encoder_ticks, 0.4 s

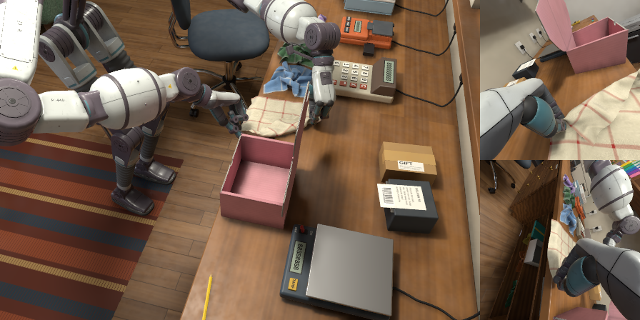R joints 76 60 -90 123 15 -38 8, 596 -152 783, 54 -17 -83, 29 96 -1, 0, tips 14 53 152, 29 59 154, 9 55 79. L joints 63 21 -42 82 54 -66 -15, 787 9 782, -6 -6 -100, -63 77 0, 0, tips 22 -48 154, 25 -67 156, 9 -56 78. Torso joints 476. Base. Camera 1004 -1024 1743, -28 60 -75, 91 42 0
2913,2731,1028,3453,2222,1615,2136,0,14,53,152,29,59,154,9,55,79,2768,2287,1566,2978,2668,1300,1872,0,22,-48,154,25,-67,156,9,-56,78,476,0,0,2048

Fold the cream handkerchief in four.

2916,2731,1028,3450,2225,1617,2135,0,23,69,146,29,45,147,9,55,79,2772,2285,1567,2971,2670,1301,1868,0,24,-69,146,29,-45,147,9,-56,78,476,0,0,2048
